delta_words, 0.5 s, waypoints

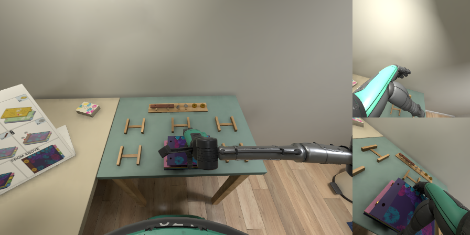R 45 518 271, -5 100 3, -5 -3 100, 96, tips 15 -20 118, 21 113 118, 4 108 125, -12 109 120, -27 104 103. L -59 35 367, 82 51 24, 36 -14 -92, 96, tips 15 12 123, 21 -106 124, 4 -106 125, -13 -107 122, -28 -104 102. Base. Head 0 48. Camera 565, 0 77 64, 100 0 0

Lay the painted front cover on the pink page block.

R left 13 down 5 away 1 ccw 1 close 1t498505501i500500500m500492501r501494502l499502499 L right 0 B500500500 E499500
